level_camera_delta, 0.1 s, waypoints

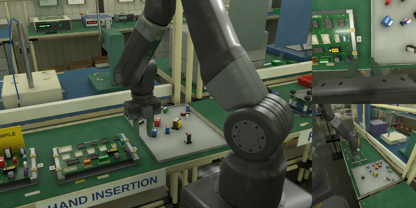R -46 499 851, 0 100 0, 90 0 43, 34. Camera 588, 0 42 91, 100 1 0

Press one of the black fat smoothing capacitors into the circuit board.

R588507546500506500499
